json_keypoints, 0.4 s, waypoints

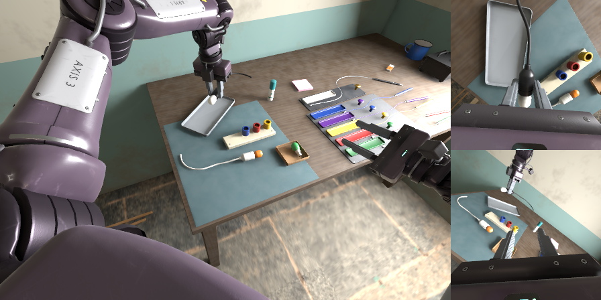R 583 -39 241, 40 89 -21, 77 -21 60, 43. L 638 396 160, 9 -3 -100, 13 -99 4, 27. Camera 122 41 614, 54 33 -78, 52 -85 0
{"right": {"points": [534.9, -146.3, 265.2, 558.7, -32.7, 221.7, 606.9, -45.5, 259.4]}, "left": {"points": [627.8, 398.8, 279.4, 641.5, 372.3, 160.8, 635.2, 418.9, 159.0]}}

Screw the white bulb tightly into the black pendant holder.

{"right": {"points": [534.8, -146.5, 265.3, 558.6, -32.8, 221.9, 606.8, -45.6, 259.5]}, "left": {"points": [635.8, 435.1, 214.4, 639.1, 451.0, 95.0, 642.5, 470.4, 99.4]}}
